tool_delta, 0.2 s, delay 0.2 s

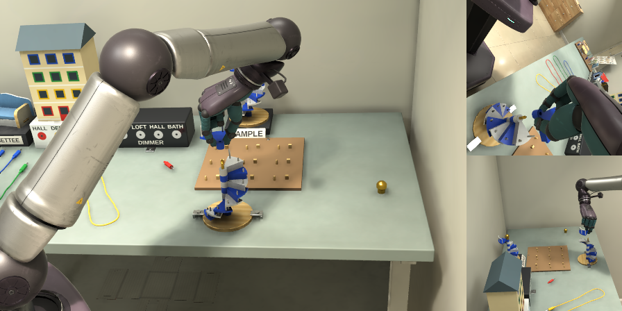R -74 563 1048, -10 98 20, -98 -6 -20, 2, tips 16 35 124, 16 59 125, 7 45 63, -10 43 56, -22 42 51. Base. Camera 1549, -4 50 87, 100 8 0

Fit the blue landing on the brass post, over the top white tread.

R502499511501498499498t501511497i502489496m500499500r500499500l501499500 B500500500
